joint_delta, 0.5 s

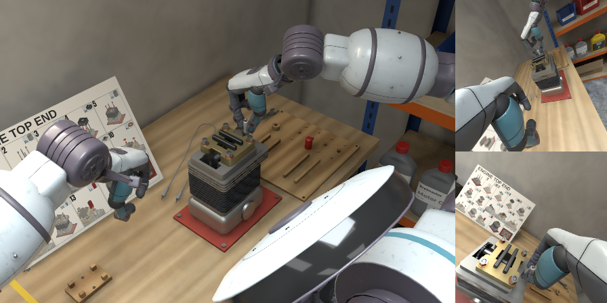R joints 12 101 42 124 85 -68 40, 636 -381 1055, 3 1 -100, 100 8 3, 0, tips 21 43 153, 24 70 156, 9 56 79. L joints 133 39 -76 119 90 -69 23, 617 -43 1047, 1 0 -100, -49 87 0, 12, tips 24 -35 134, 26 -81 136, 9 -54 93. Torso joints 290. Base. Camera -30 322 1786, 55 -53 -65, -70 -71 -1

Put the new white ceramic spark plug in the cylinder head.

R497497496504492505503500t502508498i501492497m500500500 Lt500501500i500500500m500500500 B500500500
